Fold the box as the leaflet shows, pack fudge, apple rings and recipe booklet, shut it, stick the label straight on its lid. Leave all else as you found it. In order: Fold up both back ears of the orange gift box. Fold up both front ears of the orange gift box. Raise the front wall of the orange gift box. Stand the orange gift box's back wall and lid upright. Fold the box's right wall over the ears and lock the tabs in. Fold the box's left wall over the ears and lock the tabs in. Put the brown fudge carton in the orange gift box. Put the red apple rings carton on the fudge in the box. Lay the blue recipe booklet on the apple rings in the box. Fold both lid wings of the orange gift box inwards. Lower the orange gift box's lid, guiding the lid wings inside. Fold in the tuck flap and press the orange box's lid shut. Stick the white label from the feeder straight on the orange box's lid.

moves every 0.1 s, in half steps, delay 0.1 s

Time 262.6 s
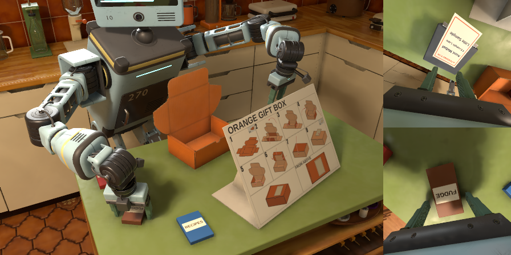C531 R455694447503598521599500486086e391636482 L577662565486598516426500432045e571610632

hold
hold
R500510500500500498468
hold
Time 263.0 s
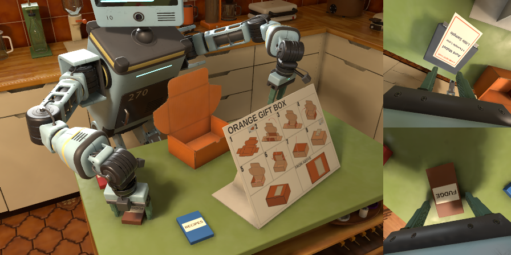C531 R455694447502598521599501486086e392635482 L577662565486598515426500432045e571610632

hold
hold
hold
R506510500500500498494
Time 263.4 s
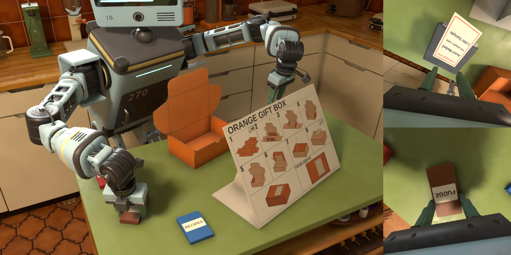C531 R454694447502598521599501485057e391635482 L576662565486598515426500432045e571610632

hold
hold
R504508502
R504492502
R504470502
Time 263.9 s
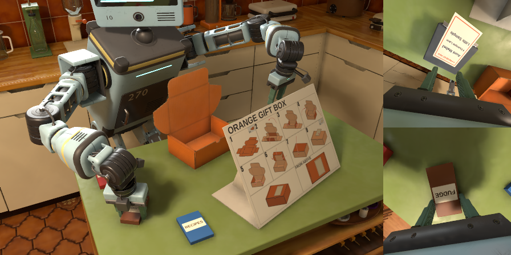C531 R454694447502598520599501485056e391635482 L577662565486598515426500432045e571610632

R502430500
R502402504500498498506
R515398523496492498500
R530412545492484500500e508458502
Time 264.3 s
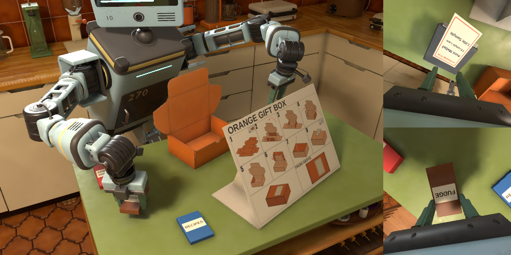C531 R455681447504598520599499486056e391630482 L577662565486598516426500432045e571610632

R547442568490478500500e512466501
R560466583488472501500e518476503
R564482589486470501500e528486501
R564482589486470499500e532482503
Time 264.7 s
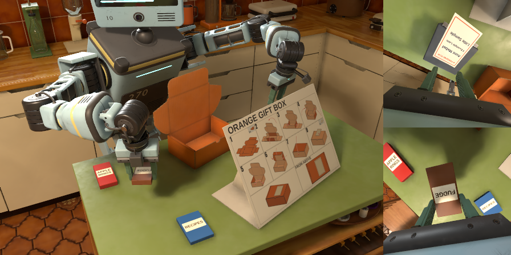C531 R463668458501599514600499499056e393623482 L577662565486598516426500432045e571610632

R564484589488472499500
R564484591490470498500
R566490593498468500500
R566496591504470504500e573490511
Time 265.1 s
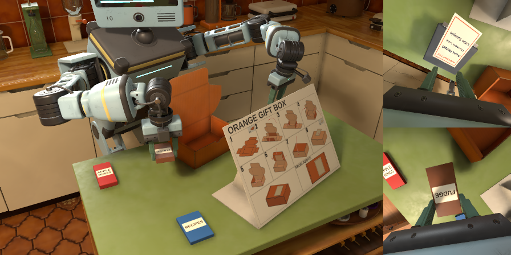C531 R479664480500600503597500525056e403620483 L577662565486598516426500432045e571610632

R568500595510468506500e583492516
R568502595512468507500e591498522
R568504595514468507500e593504528
R568502593514470507500e590504534
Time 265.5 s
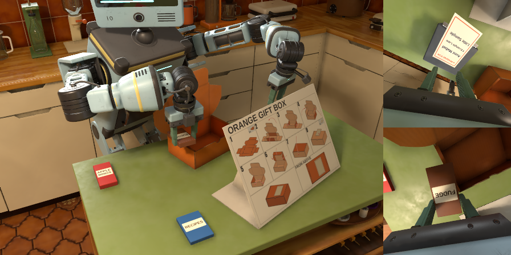C531 R494664501494600508588501547056e421619486 L577662565486598516426500432045e571610632

R562514589512474507500e586510536
R556520583510478504500e574510537
R537528560506486502500
R518530533
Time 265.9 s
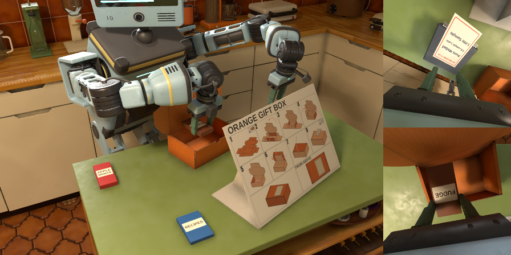C531 R508666520487598515577500564056e439620494 L577662565486598515426500432045e571610632

R505518512
hold
R500500500
hold
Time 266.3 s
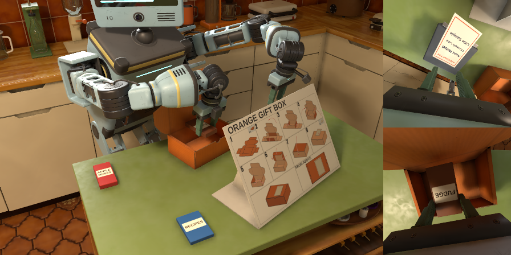C531 R510670525487598515576500565056e443622496 L577662565486598516426500432045e571610632

R500502500
R498512502
R496530504
R494554504
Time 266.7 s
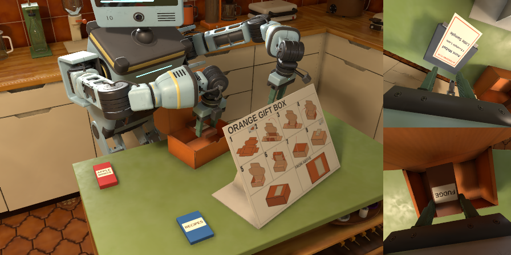C531 R510672525487598515576500565056e443623496 L577662565486598516426500432045e571610632

R494572504
R496578502e496536494
R498572500e500530498
R500552500
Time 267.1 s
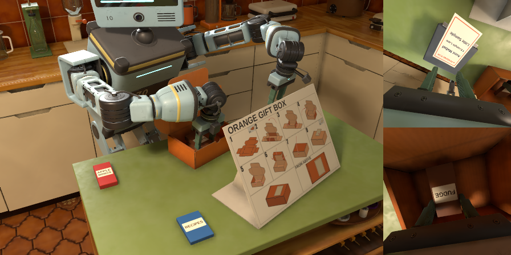C531 R509688526487598515576500566056e442630494 L577662565486598516426500432045e571610632

R500530502
R500514500
R500504500
hold
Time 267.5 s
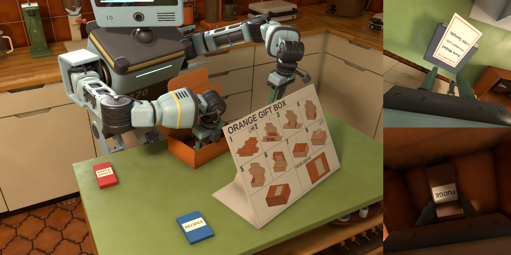C531 R509693526487598515575500566056e442634494 L577662565486598516426500432045e571610632

hold
R500504500502500500511
R500500500
R498488498
R500468498
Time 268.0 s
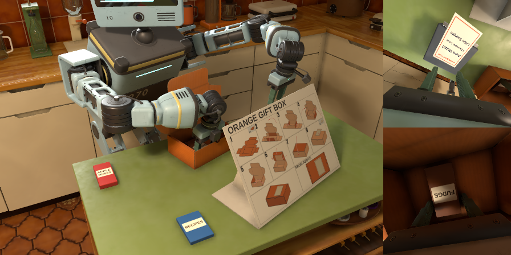C531 R509693526487598516575500566066e443634494 L577662565486598516426500432045e571610632

R502436498
R500410498e498450502
R496398496e494444502
R486400493500502500500e486450499
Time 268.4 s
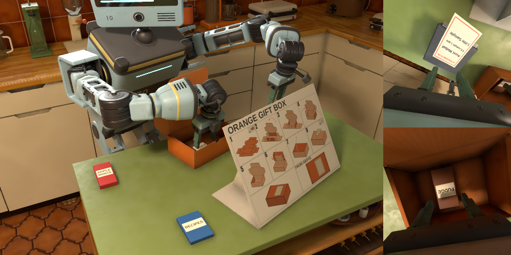C531 R509680526487598516576500565067e442628494 L577662565486598516426500432045e571610632

R455430478500504500500e455464480
R424458463500508500500e426478465
R408482456500510502500e406496458
R404492456500510500500e400500463
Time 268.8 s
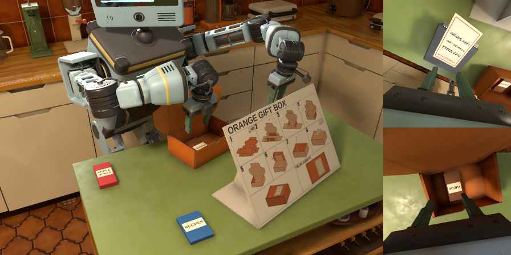C531 R500664521487598516578500563067e433619491 L577662565486598516426500432045e571610632

R404498456500510500500e396502469
R404498456500510502500
R404502456500510502500
R404506454500510500500
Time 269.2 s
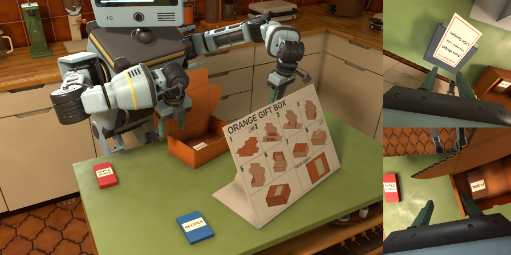C531 R479663511489598517583499556067e410620484 L577662565486598515426500432045e571610632

R402512455500510500500e394512499
R404516456500510502500
R404518456500510502500
R406520456500510502500
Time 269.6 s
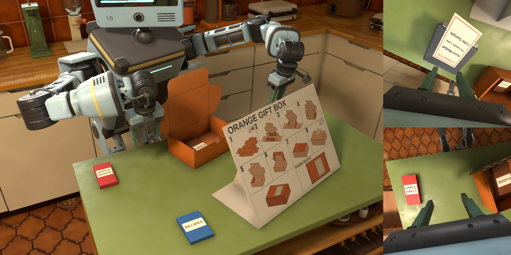C531 R457665502490598518587499550067e387623483 L577662565486598516426500432045e571610632

R406520456500510500500
R408522456500510500500
R418532462500508500500e419514532
R434542469498508502500
